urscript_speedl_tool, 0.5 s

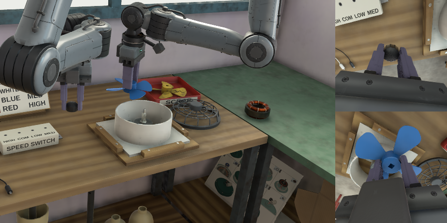R -57 548 1345, 0 100 1, 29 -1 96, 39. L -198 543 1136, 0 100 0, 98 0 18, 30. Base. Camera 696, 5 43 90, 99 -11 0

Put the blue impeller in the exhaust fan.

speedl(in_tool([-0.123, -0.100, 0.015, 0.01, 0.00, -0.18]), a=5) # right
rq_move(177) # right
speedl(in_tool([0.000, 0.000, 0.000, 0.00, 0.00, 0.00]), a=5) # left
rq_move(253) # left
set_base([0.000, 0.000, 0.000])
